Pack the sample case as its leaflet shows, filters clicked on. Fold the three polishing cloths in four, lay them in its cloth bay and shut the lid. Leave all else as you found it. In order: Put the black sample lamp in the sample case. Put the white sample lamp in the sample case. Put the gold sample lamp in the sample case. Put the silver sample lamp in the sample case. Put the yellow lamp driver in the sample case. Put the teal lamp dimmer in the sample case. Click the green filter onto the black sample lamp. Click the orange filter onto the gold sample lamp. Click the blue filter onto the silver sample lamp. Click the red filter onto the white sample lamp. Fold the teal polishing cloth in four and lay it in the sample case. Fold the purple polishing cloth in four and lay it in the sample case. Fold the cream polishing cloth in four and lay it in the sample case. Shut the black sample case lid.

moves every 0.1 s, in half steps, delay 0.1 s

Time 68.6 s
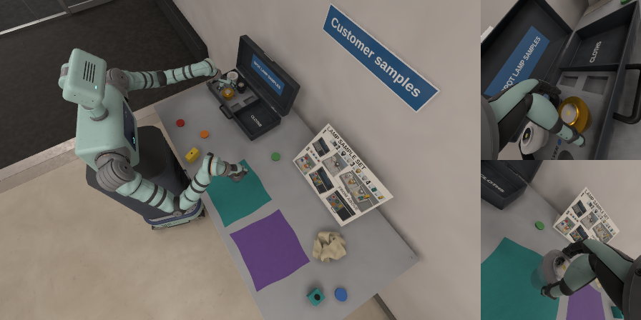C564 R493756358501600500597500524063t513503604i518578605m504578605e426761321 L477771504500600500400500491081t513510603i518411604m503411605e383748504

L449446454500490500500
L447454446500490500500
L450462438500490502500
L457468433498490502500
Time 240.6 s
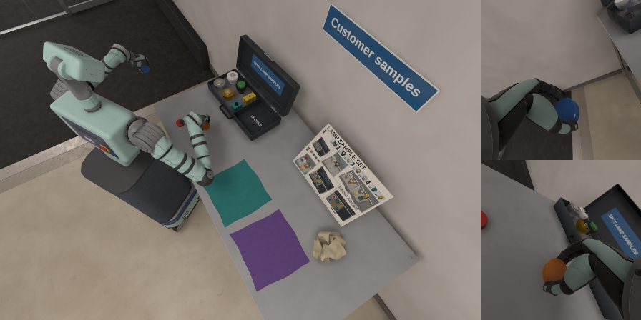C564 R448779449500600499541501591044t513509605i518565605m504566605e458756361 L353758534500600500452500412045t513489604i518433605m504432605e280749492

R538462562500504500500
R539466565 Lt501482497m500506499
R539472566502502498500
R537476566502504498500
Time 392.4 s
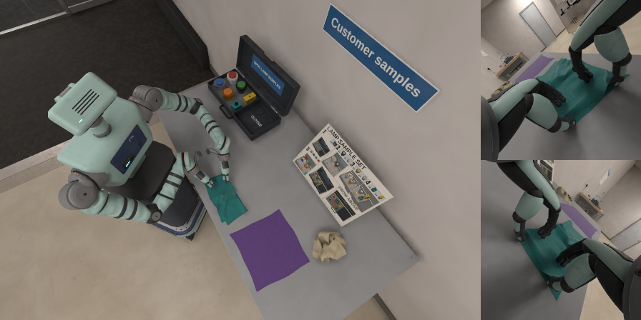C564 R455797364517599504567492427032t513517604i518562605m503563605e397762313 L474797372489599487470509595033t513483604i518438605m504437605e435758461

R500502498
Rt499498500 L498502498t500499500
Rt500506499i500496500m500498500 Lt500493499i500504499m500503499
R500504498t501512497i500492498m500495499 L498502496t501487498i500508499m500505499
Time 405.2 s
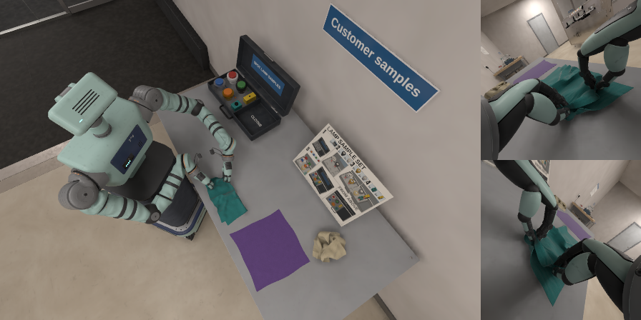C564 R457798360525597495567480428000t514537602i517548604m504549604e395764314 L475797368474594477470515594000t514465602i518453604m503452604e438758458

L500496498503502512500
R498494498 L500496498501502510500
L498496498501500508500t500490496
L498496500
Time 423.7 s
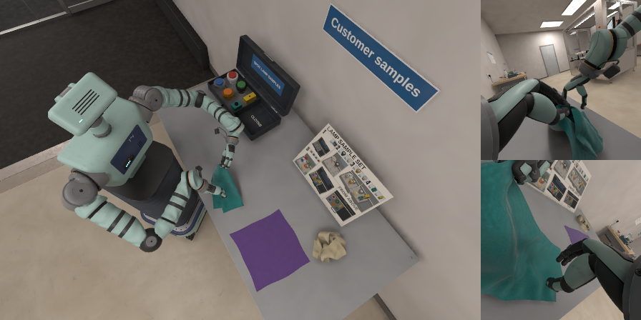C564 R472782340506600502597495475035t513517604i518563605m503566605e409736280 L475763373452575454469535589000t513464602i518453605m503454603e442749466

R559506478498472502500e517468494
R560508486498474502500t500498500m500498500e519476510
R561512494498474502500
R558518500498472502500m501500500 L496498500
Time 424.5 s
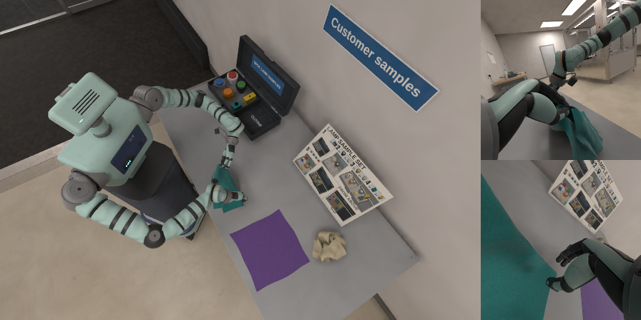C564 R495789337501600500599499511032t513518604i518562605m503563605e416730287 L475763373452575454469535589000t513464602i518453605m503454603e442749466

R498508502m500501500
Rm500501500
hold
hold
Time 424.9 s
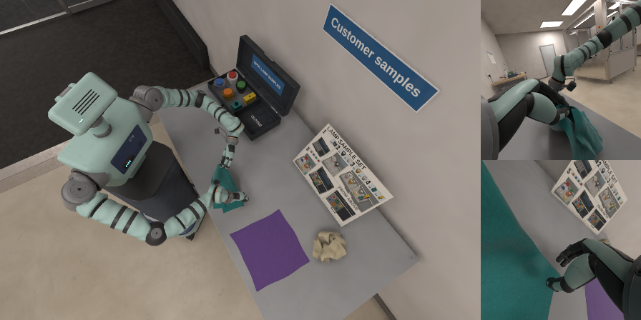C564 R496791337502600500599498511035t513516604i518563605m504563605e416731287 L475763373452575454469535589000t513464602i518453605m503454603e442749466

R496500500
R496506500
R498512500
R498516500t500499500m500501500
R498518500
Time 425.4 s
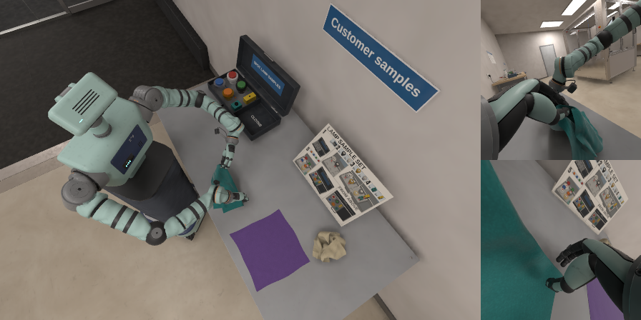C564 R496794338502600500599498511035t513516604i518563605m504563605e416732288 L475763373452575454469535589000t513464602i518453605m503454603e442749466

R498516502
R498510500
R498504500
hold
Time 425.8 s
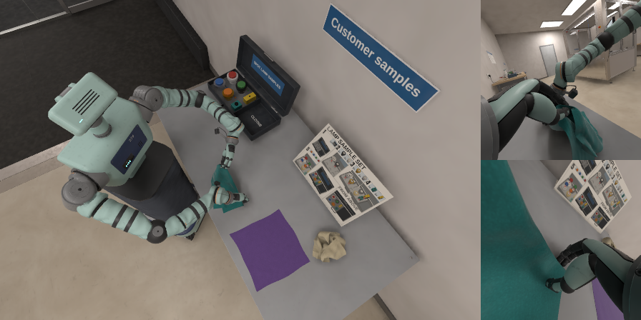C564 R496797338502600500599498511036t513515604i518563605m504564605e416734290 L475763373452575454469535589000t513464602i518453605m503454603e442749466

hold
hold
R498498498
R498500498
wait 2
R496500500i500501500
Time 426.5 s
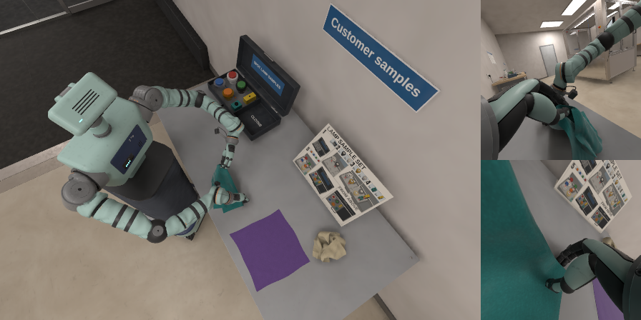C564 R496798338502600500599498511036t512515604i518563605m504564605e416734290 L475763373452575454469535589000t513464602i518453605m503454603e442749466

R496502500t500505500i500498500m500498500
R494502497t500502500m500497500
Rt501503500i500499500m500499500
R494500497498500498500t501508499i500496500m500498500
Rt500501500i500499500m500499500
R494500499t500504500i500498500m500498500
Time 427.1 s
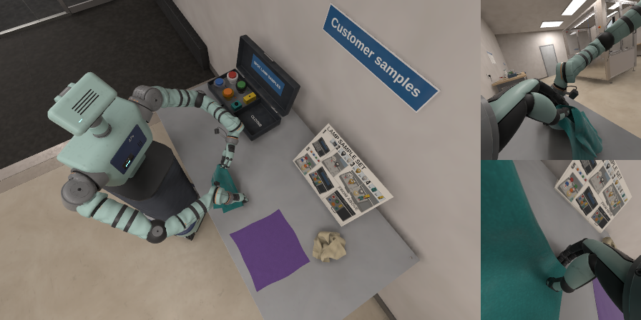C564 R495798338502600500599498511029t513519604i518560605m504561605e415734289 L475763373452575454469535589000t513464602i518453605m503454603e442749466

Rt501510498i500494499m500496499
R494502497t502515497i500491498m500494499
R494502497t502514497i500491498m500494499
Rt501511497i500493498m500495499
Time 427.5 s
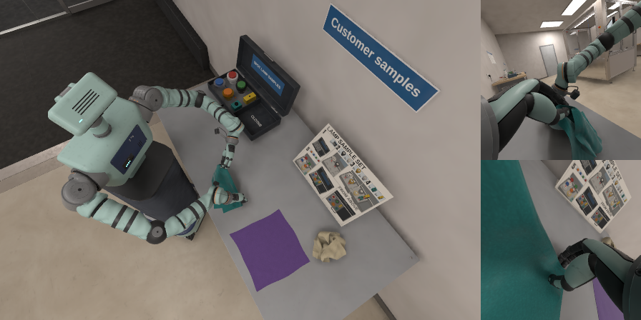C564 R494798338502600500599498511014t513528602i518553604m504557604e415734289 L475763373452575454469535589000t513463602i518453605m503454603e442749466

R496498500t500507498i500494499m500495499
R494498499
R492500497t500504499i500496499m500496499
R492500497i500495499m500497500
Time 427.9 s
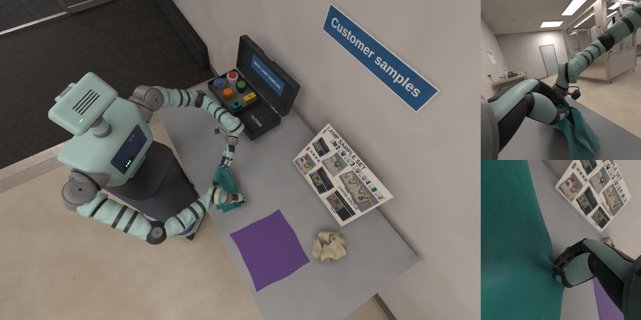C564 R494798338502600500599498511003t514535601i518550603m504552604e414735288 L475763373452575454469535589000t513463602i518453605m503454603e442749466

R492500497t500504499m500497500
R492502497i499494499m500497500
R492502497t500504499m500497499
R492502497t500505499i499493498m500496499
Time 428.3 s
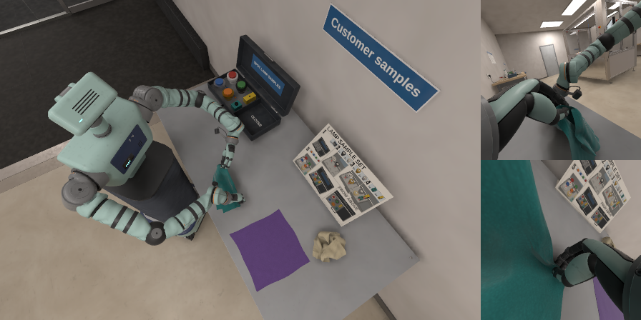C564 R493798338503600500599497512001t514536601i518550604m504551604e414735288 L475763373452575454469535589000t513463602i518453605m503454603e442749466

R492502497
Ri500492498
Rt500505498m500497499
hold
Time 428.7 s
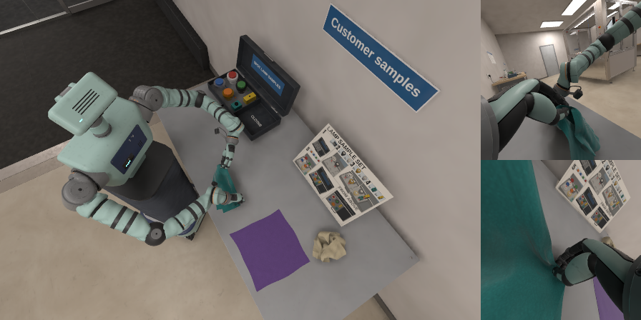C564 R493798338503600500599497511000t514537601i517550604m504549604e414735287 L475763373452575454469535589000t513463602i518453605m503454603e442749466

Rt500506498i500491497m500496499
hold
hold
Ri499491497
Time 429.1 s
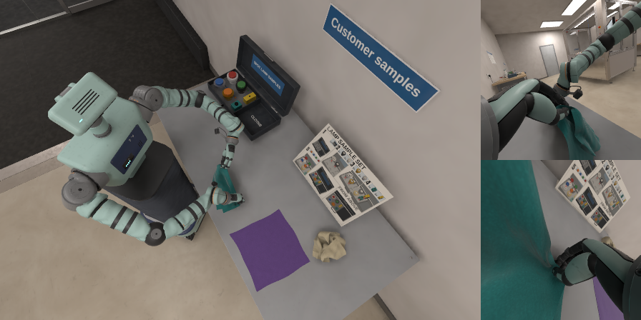C564 R493798337503600500599497511000t514537601i518549605m503548604e414735287 L475763373452575454469535589000t513463602i518453605m503454603e442749466

hold
hold
hold
Rt500507498
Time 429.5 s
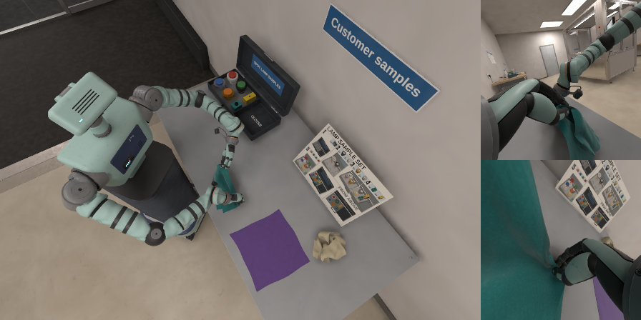C564 R493798338503600500599497511000t514537601i518549605m503548604e414735287 L475763373452575454469535589000t513463602i518453605m503454603e442749466

R496500498 L498496498502498498500
R496494496m500496499 L496498500502496496500
R499484494i499490497 L496498500505492494500
R503470492502498502500 L496498500507486491500e489504509
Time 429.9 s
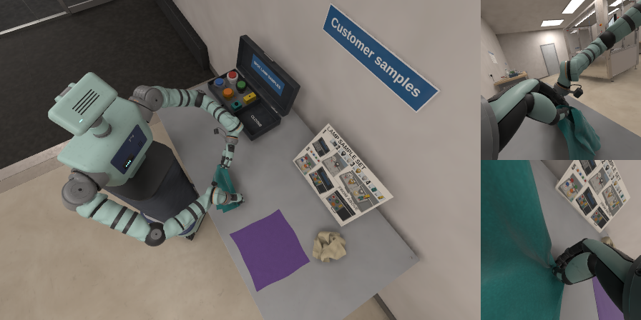C564 R493797337502600500599498511000t514537602i517549605m503548605e414734287 L475763373455577454467534588000t513463602i518453605m503454603e441749467

R505460490502496502500t501508497i500490496m501495498 L494496499507482489500
R507454491500492500500i500490496 L492496497510482485500
R511452489498488500500 L492494497512484483500
R515452490498486500500 L492492495512484481500
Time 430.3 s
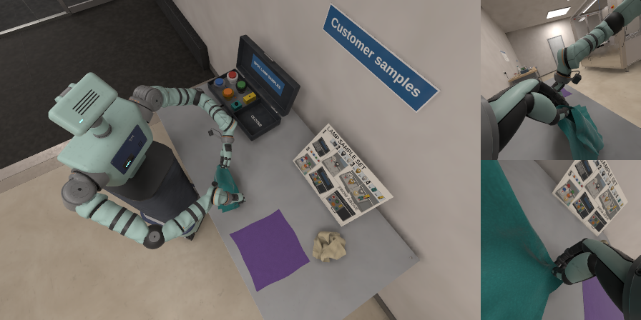C564 R495788335501600500598499517000t514537602i518548605m504547605e415729284 L475763373470584455459531586000t513463602i518453605m503454603e438748471

R519452488498484500500 L491490491512484481500
R522452486496482502500 L487490489512484481500
R521452488498482500500 L487488489512486481500
R521454490498482500500 L487486489510486483500
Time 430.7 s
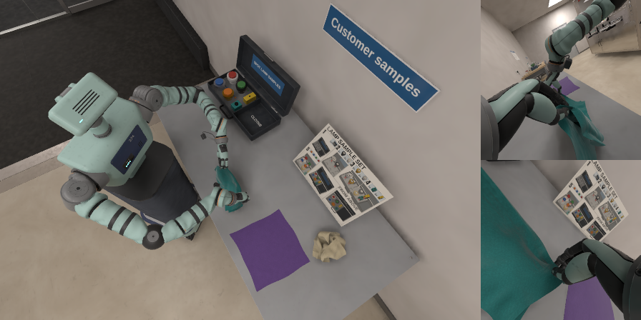C564 R500778332501600498595499530000t514537602i518548605m504547605e418722283 L474761371487591461453530583000t513463602i518453605m503454603e439747472

R517458490496484500500 L485486486512484483500
R513460491496484500500 L485488486512484481500
R509462491496482500500 L487488487512486479500
R505466490496480498500 L488490485514488481500
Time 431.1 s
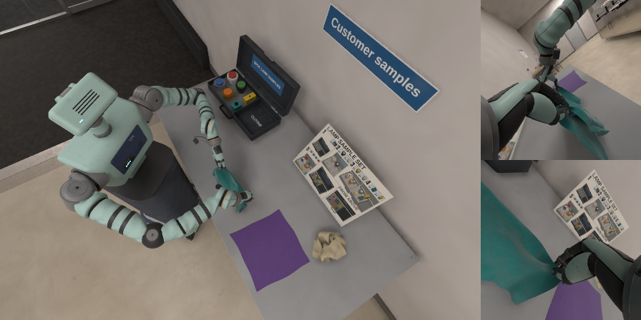C564 R504769331502600495591500542000t514537602i518548605m504547605e420717284 L472759368505595468448529580000t513463602i518453605m503454603e440749468

R503468490494478495500 L488490485516490482500
R503468492494478495500 L488490483516490482500
R501470492494480495500 L488490483516490482500
R501472492494480495500 L488490483518490480500
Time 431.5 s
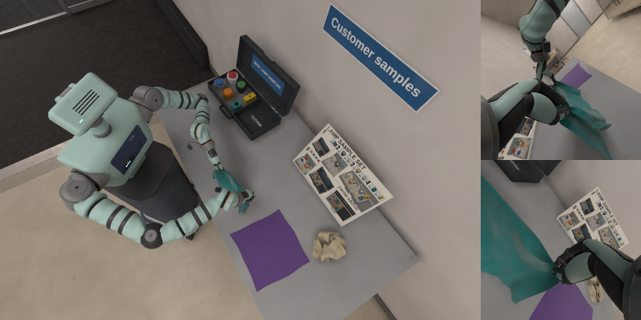C564 R505763329506599491582500557000t514537602i518548605m504547605e420714283 L470758365520596481445527579000t513463602i518453605m503454603e444752460

R499472494494478495500 L488490483518490480500
R497474494494478495500 L488490483516490482500
R496478496494480495500 L486490482514490483500
R496482496494482495500 L488490483514492483500
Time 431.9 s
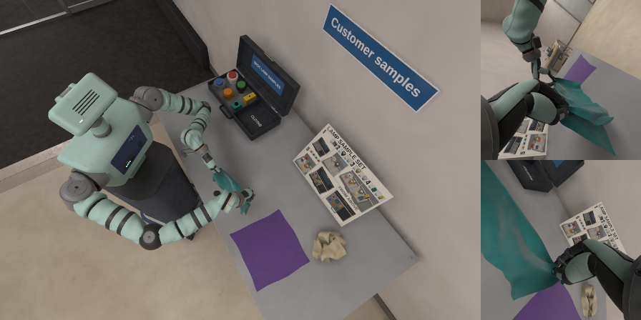C564 R505758327512599488572500569000t514537602i518548605m504547605e420713282 L469756362534594494443526578000t513463602i518453605m503454603e447755448

R494484497496486496500 L490492485511494487500
R496488498498490498500 L493494489509496491500
R496492498498494500500 L494496495505496494500
hold
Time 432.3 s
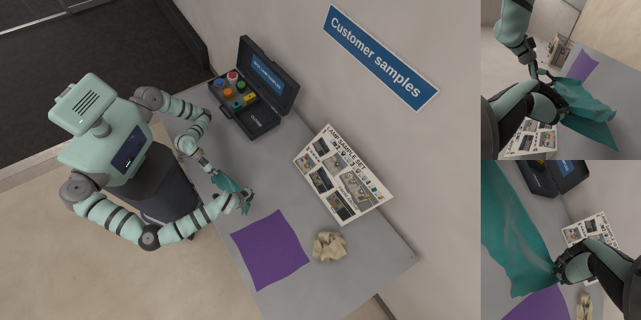C564 R505756327514598487566500575000t514537602i518548605m504547605e420712281 L468756360541591502442525577000t513463602i518453605m503454603e447757441

hold
hold
hold
hold
